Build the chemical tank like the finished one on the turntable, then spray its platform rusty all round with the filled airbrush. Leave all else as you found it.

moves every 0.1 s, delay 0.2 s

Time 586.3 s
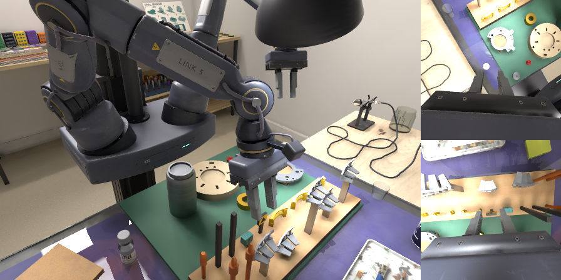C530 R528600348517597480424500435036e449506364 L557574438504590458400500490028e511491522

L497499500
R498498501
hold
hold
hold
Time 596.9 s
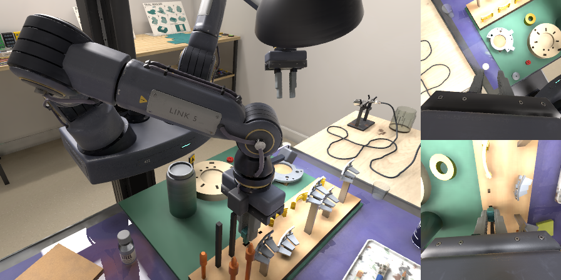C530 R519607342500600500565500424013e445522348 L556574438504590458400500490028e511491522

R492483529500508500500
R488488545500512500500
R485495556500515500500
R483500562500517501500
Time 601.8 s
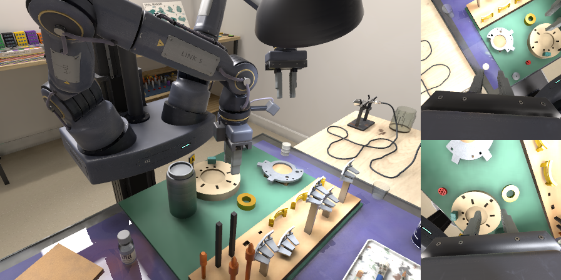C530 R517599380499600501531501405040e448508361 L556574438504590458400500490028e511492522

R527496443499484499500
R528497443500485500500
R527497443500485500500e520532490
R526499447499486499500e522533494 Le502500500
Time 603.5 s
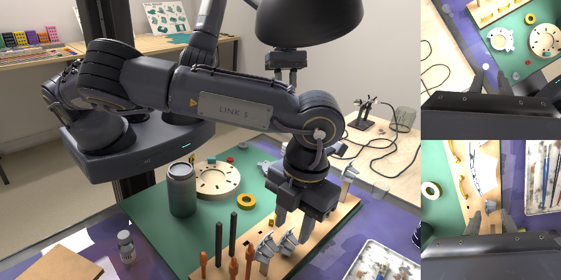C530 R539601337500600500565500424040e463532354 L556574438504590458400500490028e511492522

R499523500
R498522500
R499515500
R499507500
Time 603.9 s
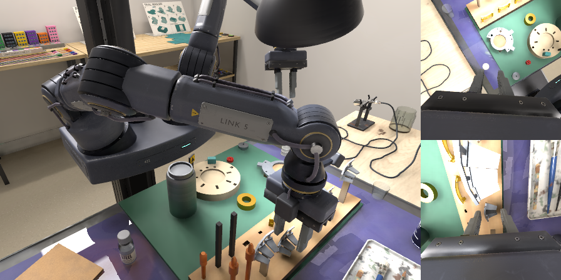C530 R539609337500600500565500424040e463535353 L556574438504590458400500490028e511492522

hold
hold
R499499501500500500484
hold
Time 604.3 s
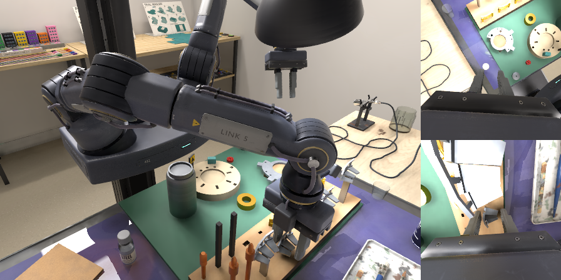C530 R539612337500600500565500424040e463536353 L556574438504590458400500490028e511492522

hold
hold
hold
hold
R498499500
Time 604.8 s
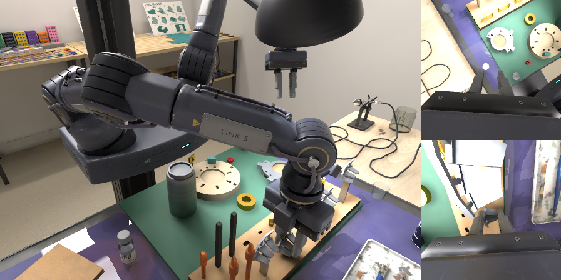C530 R539612337500600500565500424027e464536353 L556574438504590458400500490028e511492522

R498496500
R498492500
R499488500
R499488500
R499492500
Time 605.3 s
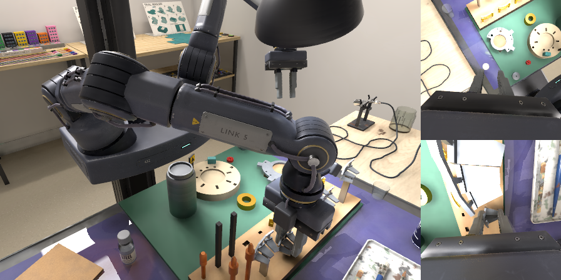C530 R538610337500600500565500424027e463535353 L556574438504590458400500490028e511492522

hold
hold
R499491501
R498484503500503500500
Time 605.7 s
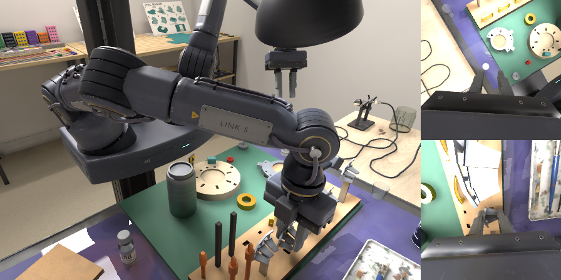C530 R539608337500600500565500424027e463534354 L556574438504590458400500490028e511492522

R493479514500513500500
R488481528500525500500e486476502
R483485543500538500500
R479493550500545500500
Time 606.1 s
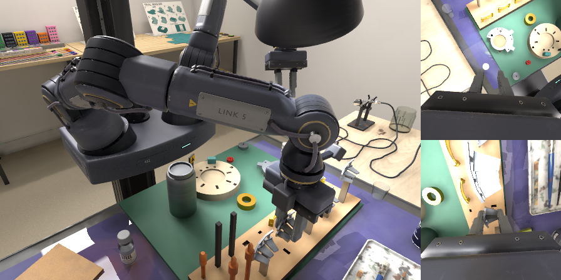C530 R536601343500600500551500414027e460527354 L556574438504590458400500490028e511492522

R478499554500549500500
R477501554500550500500
R478501554501549500500
R477501555501551500500e495474522
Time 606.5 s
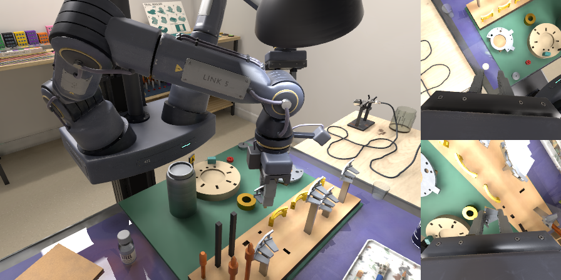C530 R528600363500600499489499401027e455513360 L556574438504590458400500490028e511492522

R478502553501550500500
R478503554501550500500
R478504552501548500500
R481505545500542501500
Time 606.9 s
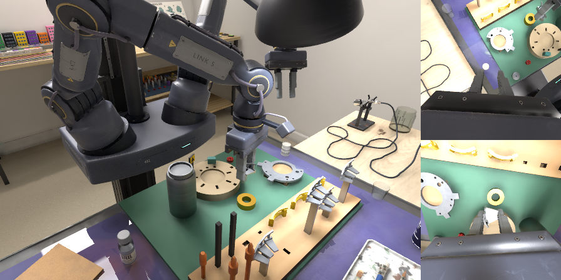C530 R519601386500600500427500432027e453502371 L556574438504590458400500490028e511492522

R487508529500528502500
R493511515500514502500
R497510504
R498506500
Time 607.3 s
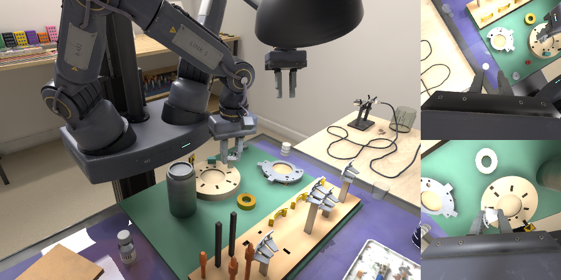C530 R514604399498600500405498468027e455498380 L556574438504590458400500490028e511492522

R499502499500500500500
R499500500
hold
hold
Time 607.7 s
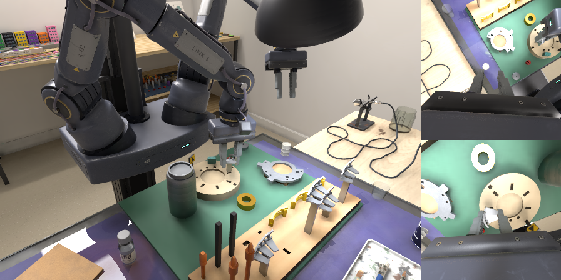C530 R514606399498600500405498469027e456499380 L556574438504590458400500490028e511492522

R499501500
R498502500
R498503500
R499504500
R499507500
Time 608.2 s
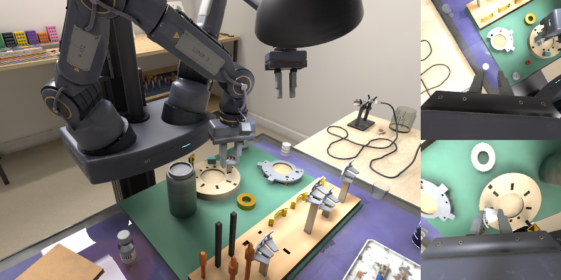C530 R513607399498600500405498469027e456499380 L556574438504590458400500490028e511492522

R499510500
R499511500
R499510500
R499506500
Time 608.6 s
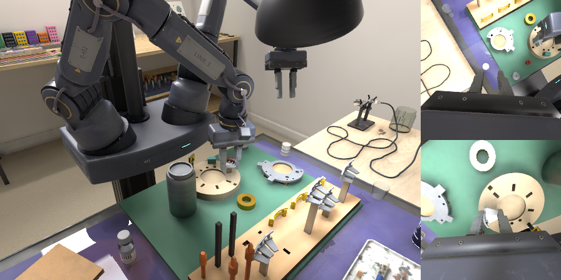C530 R513611399498600500405498469027e459501380 L556574438504590458400500490028e511492522

hold
hold
R499501500500500500508
hold
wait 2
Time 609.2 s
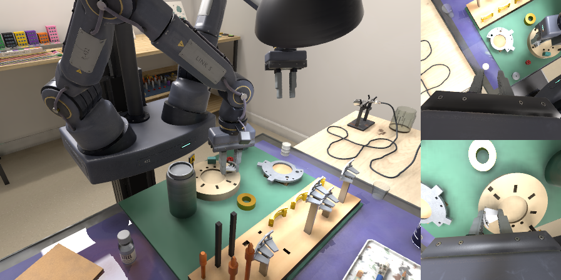C530 R513612399497600500405497468027e459501380 L556574438504590458400500490028e511492522

hold
hold
R498494500
R499486500500500499500
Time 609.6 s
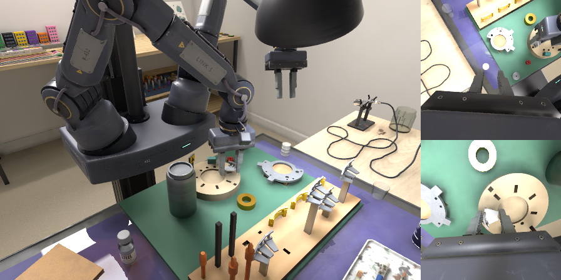C530 R513613399497600500405497468035e460502380 L557574438504590458400500490028e511492522

R498473499e483489497 L499498497501498500512
R495457497500498498500e473483497 L500496492502494500500
R485451488498494497500e460477497 L503498479504483501500
R469458477495487496500e449476497 L506504462506469502500
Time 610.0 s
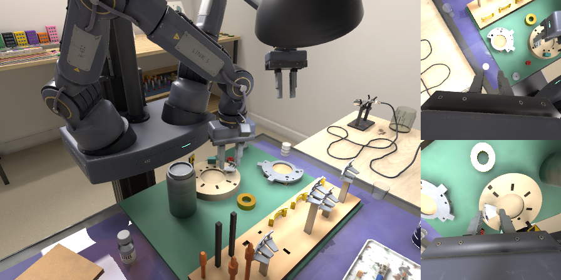C530 R513602398499600500405499468035e453497379 L557574437505591459401500487028e511490520

R457468466493482496500 L508510448508458503500
R453473461492479496500 L507513442508452504500
R452477461492478495500 L507514441507450506500
R451480461492478495500 L507514440506449507500
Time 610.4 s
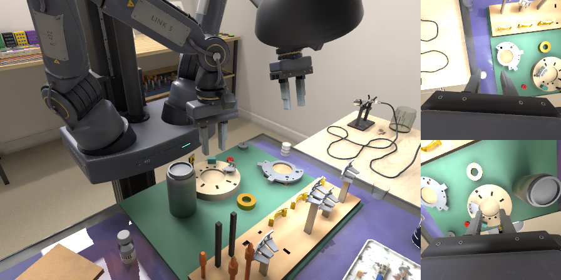C530 R498587386506599492415501447035e429488378 L560577418519595476421500438040e510480487

R450484460492478494500 L506515440504449508500e487520396
R450486460492477493500 L505516439503449509500
R452488463493478493500 L504516442501452509500
R456488466494480493500 L504515445499456509500
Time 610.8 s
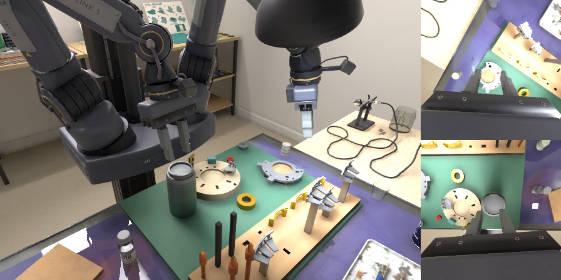C530 R478581369519597485436501423035e401483386 L563584394518598497482501402040e506487445

R459489468495481494500 L504514449498459508500
R461489469496481494500 L504513450497460507500
R461489470496481493500e482502524 L504514449496460507500
R467491475497484494500e487503513 L503514462496470505500
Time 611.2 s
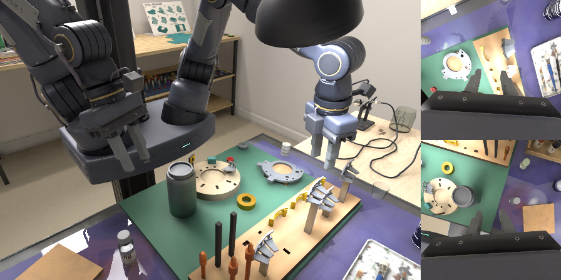C530 R461576355533593486458501409035e386482402 L565590371505600503540501408040e510504422

R478494484498488496500 L502513480497483503500
R488497492 L501508494
R496498498499498500500 L501503499
hold
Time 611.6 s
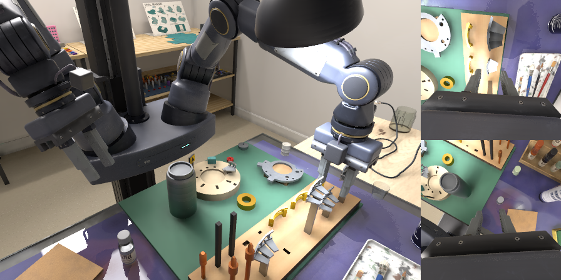C530 R451574347541591490474501403035e383483406 L565595360500600501565501424040e514514415

hold
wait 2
L500499502
R501500502 L501499503
hold
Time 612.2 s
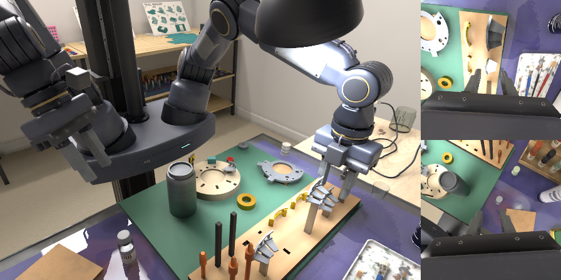C530 R451574347541591489475500403035e383483406 L566596360500600500565500424040e514514415

hold
L500499501
hold
L500501501
L500506500
L500513500
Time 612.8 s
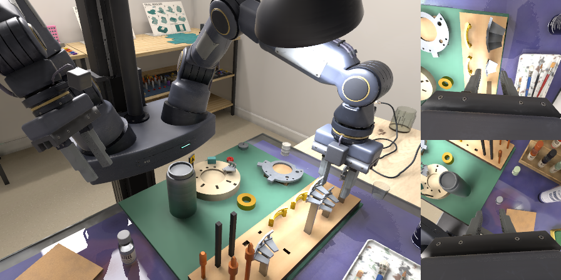C530 R451574347541591489475500403035e383483406 L566596361500600500565500424040e514514415

L500521500
L500524501
L500521502
L500515502
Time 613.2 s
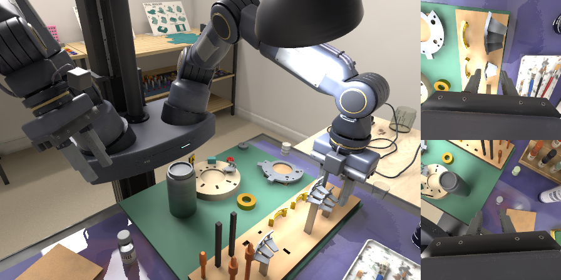C530 R451574347541591489475500403035e383483406 L566603360500600500565500424040e515517413

L500506501
hold
L499499500500500500485
hold
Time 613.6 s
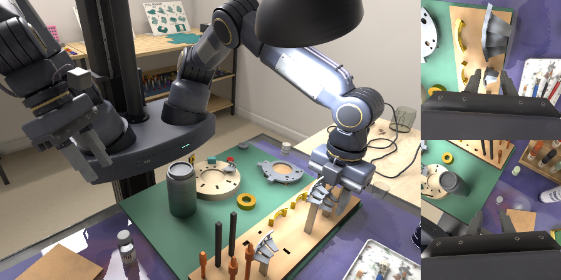C530 R451574347541591489475500403035e383483406 L566607361500600500565500424040e516519413

hold
hold
hold
hold
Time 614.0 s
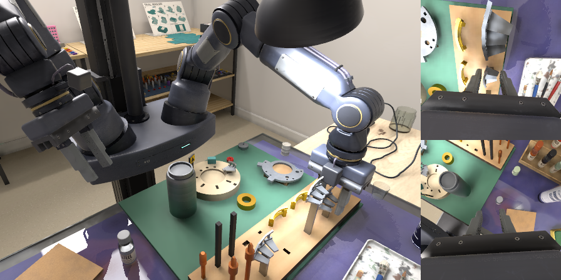C530 R451574347541591489475500403035e383483406 L566607360500600501565501424027e515519412

hold
L500497502
L500493502
L500489501
L500488501
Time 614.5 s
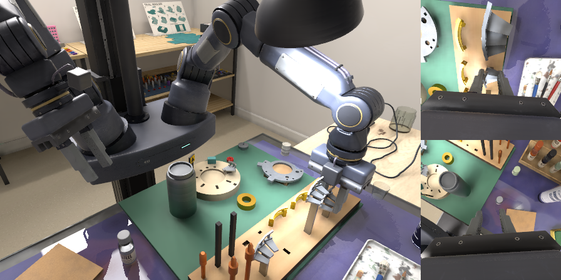C530 R451574347541591489475500403035e383483406 L566606361500600500565500424027e515518413

L500491501
hold
hold
hold
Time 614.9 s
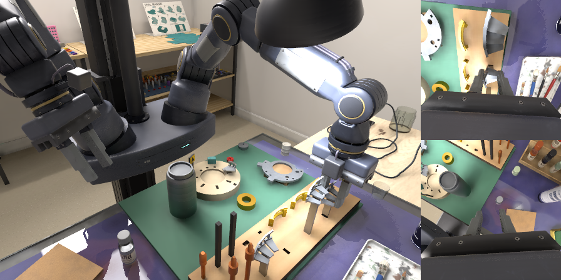C530 R451574347541591489475500403035e383483406 L566603361500600500565500424026e515517414

hold
L499492502500501500500
L496485503500505500500
L488481507499517500500
L480483512499530500500
L473487516500541499500
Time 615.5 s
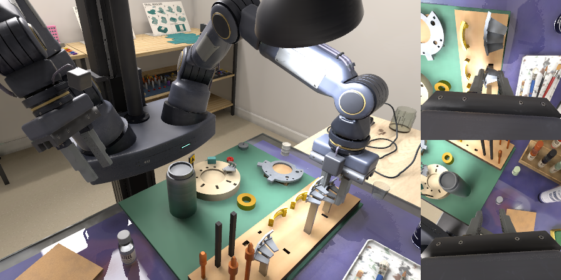C530 R451574347541591489475500403035e383483406 L565599361500600501561501421026e514513416

L468491518500548499500e486472520
L466495519500551500500e488474521
L467497520501551500500
L467499520501551500500
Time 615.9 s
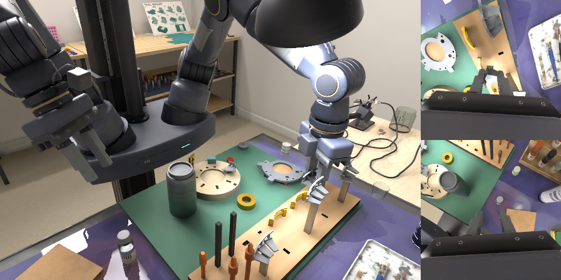C530 R451574347541591489475500403035e383483406 L553595367501600500506500400026e508501424

L466500519500551500500
L466501519500551500500
L468501519500550500500
L467501519500551500500
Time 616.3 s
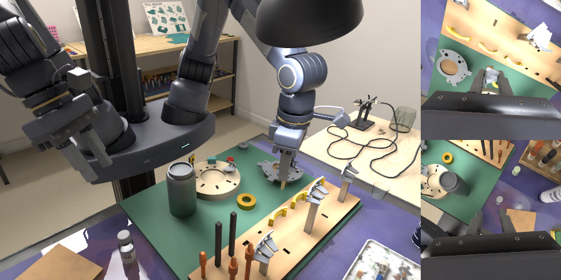C530 R451574347541591489475500403035e383483406 L540595375501600499439500421026e507493434

L467501519500550500500
L466501519500550500500
L467502519500549500500
L469503518500547501500
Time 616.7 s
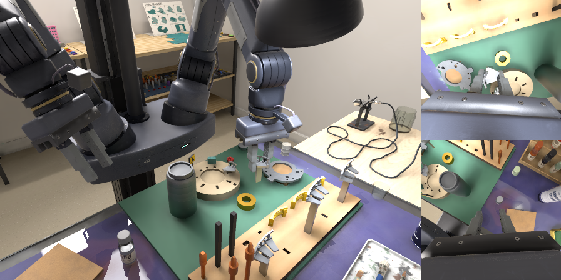C530 R451574347541591489475500403035e383483406 L526596382501600499402501481026e508488443

L472505517501543501500
L481509512501528501500
L491512506501513502500
L497510502
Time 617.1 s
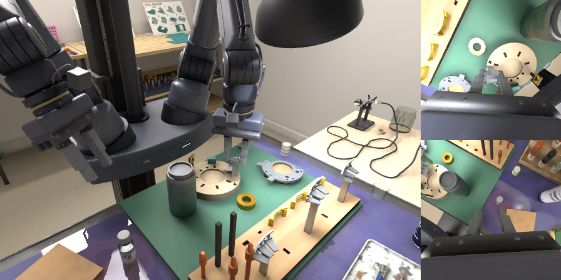C530 R451574347541591489475500403035e383483406 L514597389499600499410500543026e510487447

L499506501
L500502501
hold
hold
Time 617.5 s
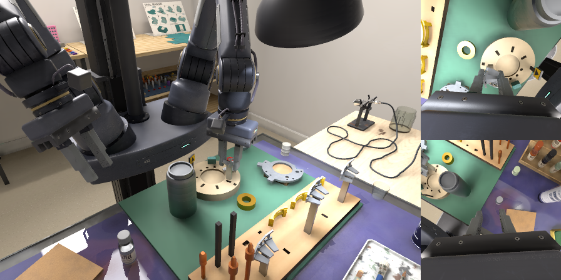C530 R451574347541591489475500403035e383483406 L513601389498600500413498549026e511488446

hold
L500501501
L500502501
L500503501
L500504501
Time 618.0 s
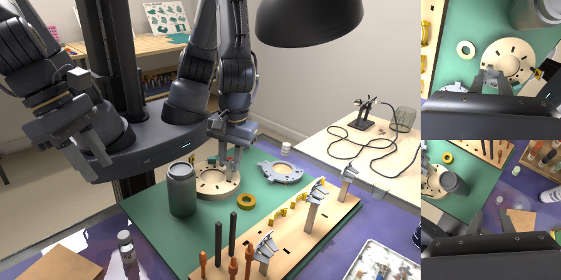C530 R451574347541591489475500403035e383483406 L513602389498600500413498548026e511488445

L500507501
L500510501
L500511501499500500500
L500510501
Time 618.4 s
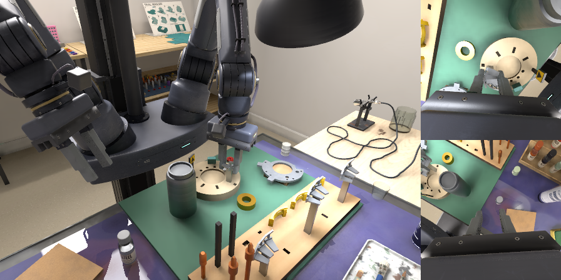C530 R451574347541591489475500403035e383483406 L513605389498600500413498548027e512489443

L500506501
hold
L500501501
hold
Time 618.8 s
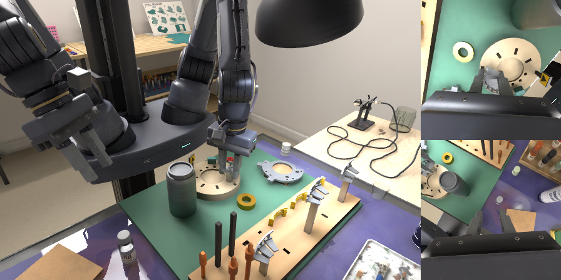C530 R451574347541591489475500403035e383483406 L513607389498600500413498548027e512490442

L500501501500500500508
hold
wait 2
R501499501500499500505 L500498501
R505498500500498500500 L500491501
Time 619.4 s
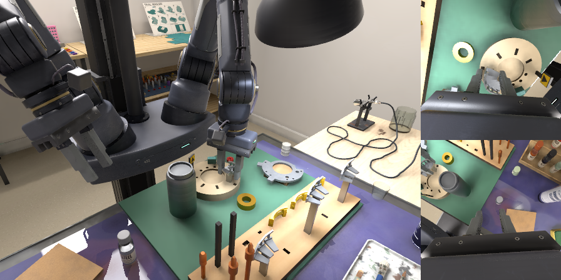C530 R451574347541591489475500403035e383483406 L513608389497600500413498548035e512490441

R513498498500495501500 L500481501e494492512
R529500494500489502500 L501465502499500499500e493487524
R545503489500483503500 L505454507498498499500
R555506485500480503500 L517458520495493501500
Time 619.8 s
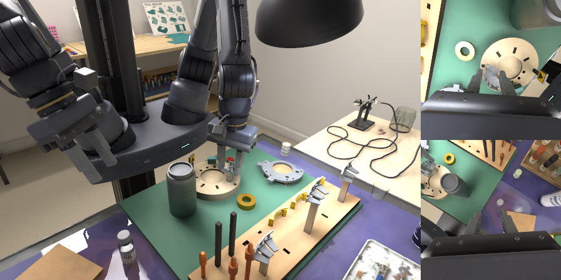C530 R457574346540591493482500402040e387483401 L513600390498600499413499548035e510487446

R560507484500478504500 L530469535492488503500
R560508484499478504500 L538479545490485504500
R561507484499477504500 L540482547490484504500
R559507484499478503500 L540484546490484503500
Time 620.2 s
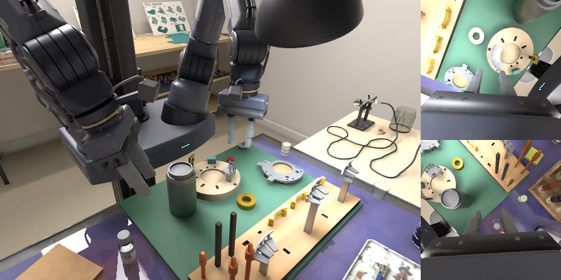C530 R481577339535594505513500401040e406485380 L523586401496599488406500535035e514482470

R559507483499478503500 L540484546489484502500
R560508482498477503500 L542483548489483502500
R559508482497478503500 L541484547489484502500
R554513483497480502500 L539484544490485501500
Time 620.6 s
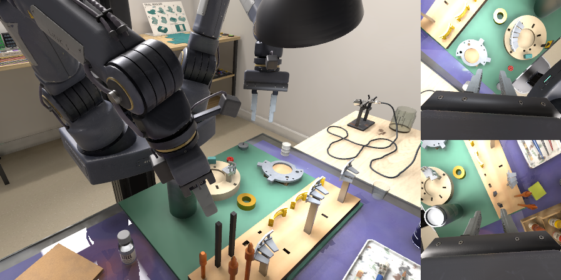C530 R505580332527595514543501410040e429496365 L540580420497596472401500513035e512482496

R547518485498482502500 L536486541491486500500
R529519489498489501500 L527489530493489499500
R515516494499495500500 L518492520496493499500
R504508498499499499500 L507496509498497499500
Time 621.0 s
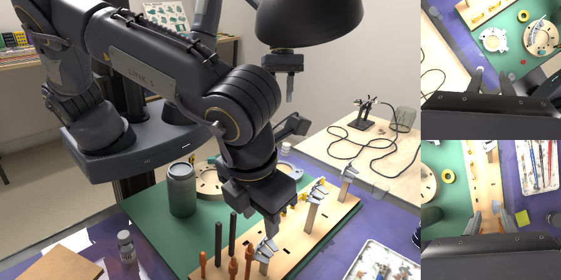C530 R524587327519597517564501423040e449511358 L555575436502591459400500493035e505485511

hold
hold
L499499500
hold
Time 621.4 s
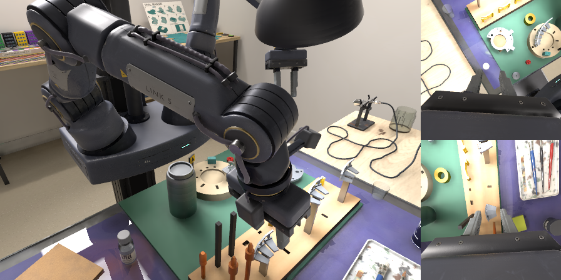C530 R526589326520597517565500424040e450513357 L557574439504591458400500491035e504485512

hold
R498498500 L499499499
L498499499
R498499499
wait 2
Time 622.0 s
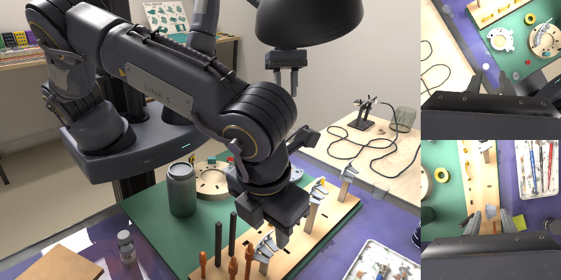C530 R525589326520597517565500424040e450513357 L556574438504591458400500491035e504485512

R499499501
R499502501
R499509502500499500500
R498517502
R499525501
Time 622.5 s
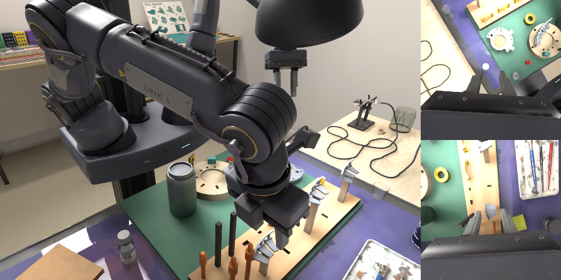C530 R525590326520597517565500424040e450513357 L556574438504591458400500491035e504485512

R499526500
R499521500
R499512500
R499505501
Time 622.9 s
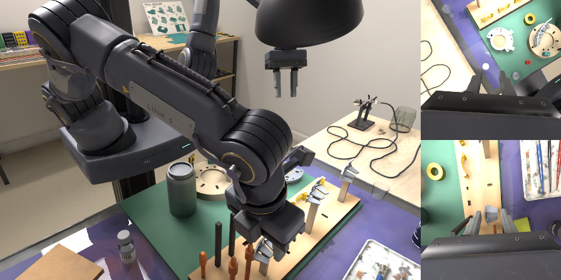C530 R525600326520597517566500425040e451517355 L556574438504591458400500491035e504485512

hold
hold
R499499500500500500485
hold
